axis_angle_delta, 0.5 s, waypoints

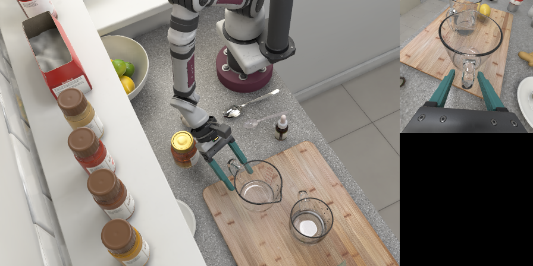R 189 328 52, -23 67 -70, 95 32 0, 55. Camera 385 718 1050, -14 -48 -87, -90 42 -9

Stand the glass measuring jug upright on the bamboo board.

position: 0.9 -2.6 3.9; rotation: 0.73 -0.64 0.24 0.2; gripper: 8.0
